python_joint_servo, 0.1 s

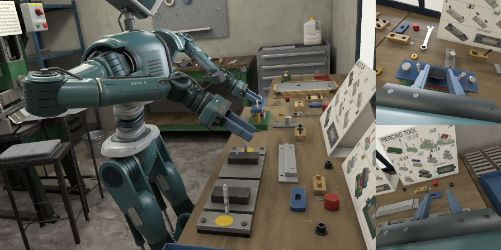R joints 110 87 -120 134 35 -51 -112, 469 -333 223, 81 1 -59, 1 -100 -1, 38. L joints 58 97 -97 129 -7 -33 -87, 412 404 112, 82 3 -57, 1 -100 -4, 42. Torso joints 462. Base. Camera 579 -1086 502, -32 90 -31, 95 29 -12
right.servo_j([1.928, 1.522, -2.099, 2.339, 0.610, -0.887, -1.954])
right.gripper.move(0.038)
left.servo_j([1.012, 1.696, -1.686, 2.246, -0.115, -0.578, -1.513])
left.gripper.move(0.042)
torso.move(0.462)
base.move(0.000, 0.000, 0.000)

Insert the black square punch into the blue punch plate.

right.servo_j([1.928, 1.524, -2.099, 2.340, 0.610, -0.887, -1.955])
left.servo_j([1.011, 1.721, -1.675, 2.268, -0.098, -0.578, -1.528])
left.gripper.move(0.041)
